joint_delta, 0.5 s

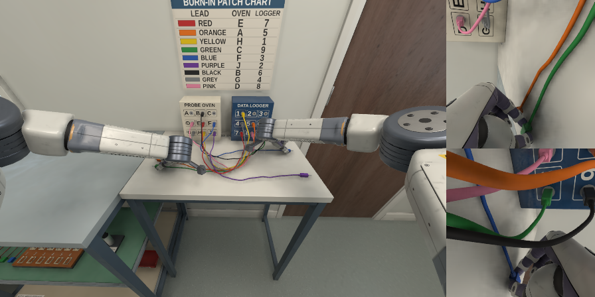R joints 108 26 -122 79 55 -81 48, 697 -285 13, -3 -71 -71, 100 -5 0, 1, tips 15 35 124, 16 57 126, 6 44 73, -10 41 65, -21 40 58. L joints 116 31 -124 108 55 -90 61, 586 247 14, 2 71 -70, -100 3 0, 2, tips 15 -34 125, 16 -58 126, 6 -44 74, -10 -40 66, -22 -40 59. Torso joints 519. Base. Head 0 34. Camera 138 0 399, 83 0 -56, 0 -100 0

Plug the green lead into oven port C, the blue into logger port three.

R502502501501504499496499t502516494i504481492m500500494r500500494l501500496 L504501503500505498495498t501491497i502510497m500500494r500500495l501500497 B500500500 E499500
